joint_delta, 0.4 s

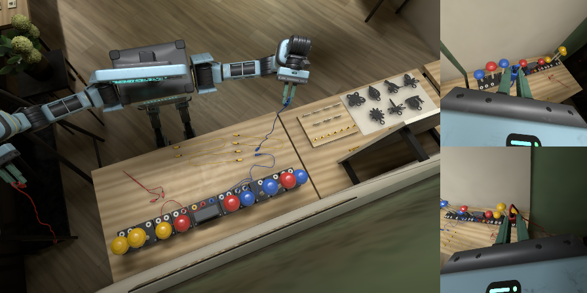R joints 144 63 -57 69 97 -93 -12, 532 -484 1386, 76 36 -54, 43 -90 0, 13. L joints 150 74 -57 82 102 -98 -5, 438 497 1392, 78 -34 -53, -40 -92 -1, 13. Torso joints 411. Base. Camera 848 85 2208, -33 13 -94, 24 97 5

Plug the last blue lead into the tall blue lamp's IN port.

R510465506441527450437487 L500500500500500500500487 B500500500
